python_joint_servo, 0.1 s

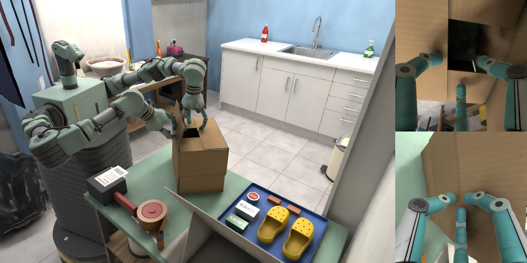R joints 103 37 -80 101 -100 74 -136, 548 -37 1022, 31 60 -74, 94 -7 34, 18, tips 0 -18 147, 14 6 145, -16 9 147. L joints 117 1 -112 39 -99 125 -122, 600 51 1019, -5 -1 -100, -40 -92 3, 61, tips 0 37 147, 37 -19 147, -31 -18 146. Torso joints 218. Base. Camera 956 -844 1544, -30 81 -50, 94 35 1
right.servo_j([1.802, 0.637, -1.400, 1.760, -1.746, 1.295, -2.376])
right.gripper.move(0.018)
right.move_thumb(0.000, -0.018, 0.147)
right.move_index(0.014, 0.006, 0.145)
right.move_middle(-0.016, 0.009, 0.147)
left.servo_j([2.040, 0.009, -1.952, 0.673, -1.723, 2.179, -2.127])
left.gripper.move(0.061)
left.move_thumb(0.000, 0.037, 0.147)
left.move_index(0.037, -0.019, 0.147)
left.move_middle(-0.031, -0.018, 0.146)
torso.move(0.218)
base.move(0.000, 0.000, 0.000)

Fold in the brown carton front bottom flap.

right.servo_j([1.794, 0.632, -1.406, 1.757, -1.753, 1.288, -2.373])
right.gripper.move(0.028)
right.move_index(0.018, 0.013, 0.148)
right.move_middle(-0.021, 0.013, 0.149)
left.servo_j([2.031, 0.004, -1.959, 0.666, -1.721, 2.190, -2.137])
left.gripper.move(0.054)
left.move_thumb(0.000, 0.037, 0.146)
left.move_index(0.028, -0.012, 0.145)
left.move_middle(-0.032, -0.018, 0.146)
